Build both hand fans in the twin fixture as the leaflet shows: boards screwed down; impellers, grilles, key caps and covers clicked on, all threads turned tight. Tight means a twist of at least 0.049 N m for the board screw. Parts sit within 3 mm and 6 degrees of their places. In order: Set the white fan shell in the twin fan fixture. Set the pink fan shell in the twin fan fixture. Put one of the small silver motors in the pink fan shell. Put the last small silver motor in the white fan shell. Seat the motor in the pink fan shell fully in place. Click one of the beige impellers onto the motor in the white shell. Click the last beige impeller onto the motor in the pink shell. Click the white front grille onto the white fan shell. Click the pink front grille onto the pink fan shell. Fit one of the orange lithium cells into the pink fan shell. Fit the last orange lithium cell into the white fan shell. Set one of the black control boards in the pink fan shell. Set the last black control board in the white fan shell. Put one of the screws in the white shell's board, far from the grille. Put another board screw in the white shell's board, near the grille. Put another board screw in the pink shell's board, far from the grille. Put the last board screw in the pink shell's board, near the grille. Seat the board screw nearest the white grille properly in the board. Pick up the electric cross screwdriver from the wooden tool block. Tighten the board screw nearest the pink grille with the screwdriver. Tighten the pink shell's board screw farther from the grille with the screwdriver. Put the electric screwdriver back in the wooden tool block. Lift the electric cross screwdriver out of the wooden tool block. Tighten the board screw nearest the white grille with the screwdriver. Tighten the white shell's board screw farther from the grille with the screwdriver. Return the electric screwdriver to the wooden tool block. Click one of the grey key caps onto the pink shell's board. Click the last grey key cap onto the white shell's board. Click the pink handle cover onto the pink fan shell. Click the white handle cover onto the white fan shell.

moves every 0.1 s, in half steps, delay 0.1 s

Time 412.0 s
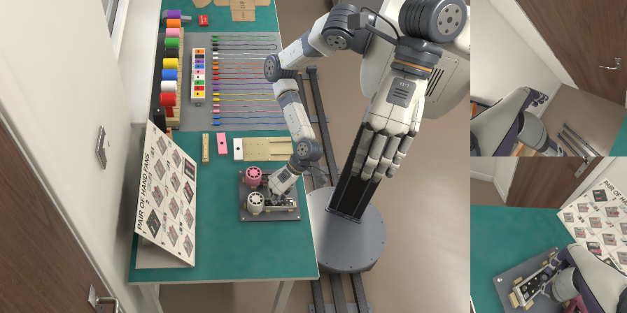C553 R548821441500600501416500446009t515530624i515563625m507544567r490540561l478540555e547753533 L562644361500600500542500591096t515512623i521394624m504394625r487393622l472396602e646632393

R500456500m500499504r500500502e485492503
R500474500r500500502l500500502
Rm499500502r500500502
Rm499501502r500500502l501500502
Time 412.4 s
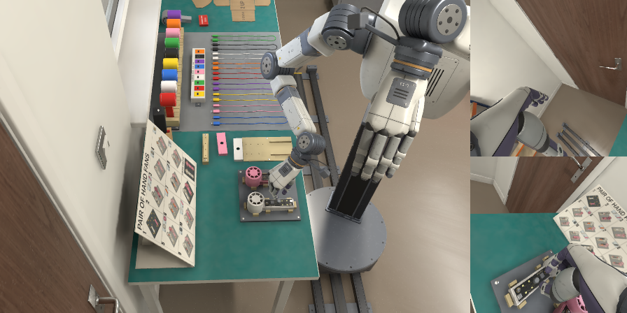C553 R548813442500600500416500446008t515530624i515564625m507543572r490540563l478540557e544751534 L562644361500600500542500591096t515512623i521394624m504394625r487393622l472396602e646632393

Rr500500502
hold
Rt500497501i500504501m500500503
Rt500487502i500516502m500501515
Rt500472502i502527502m499518538
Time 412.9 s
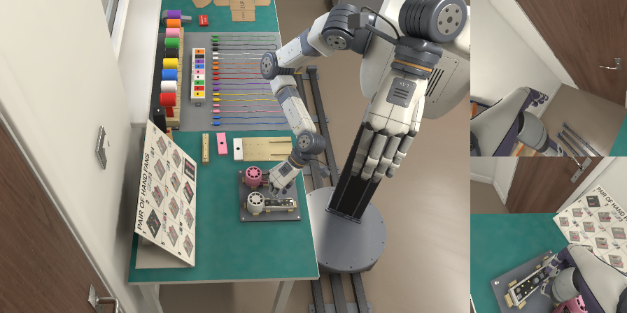C553 R548812442500600501416500446009t515530625i515564626m506543574r490540566l479540559e544751534 L562644361500600500542500591096t515512623i521394624m504394625r487393622l472396602e646632393

Rt500464499i505532499m498549547l500499501
Rt500470496i508525497m498559535
Ri507516496m502543513
Ri504508498m502523501
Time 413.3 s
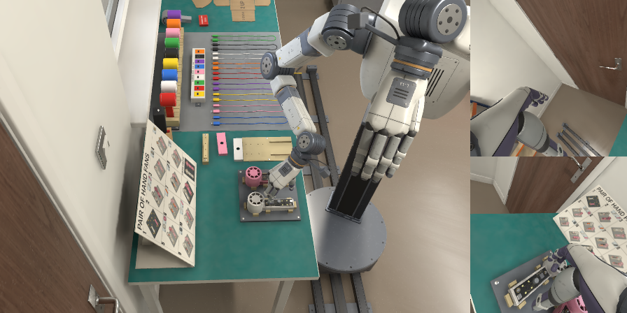C553 R548813441500600501416500446081t515495625i520598626m504584624r490540566l478539559e544751534 L562644361500600500542500591096t515512623i521394624m504394625r487393622l472396602e646632393

hold
hold
R489500517500504500500t500513501i500487501m500490500
R475500537500506500500t500518502i500488501m500488500
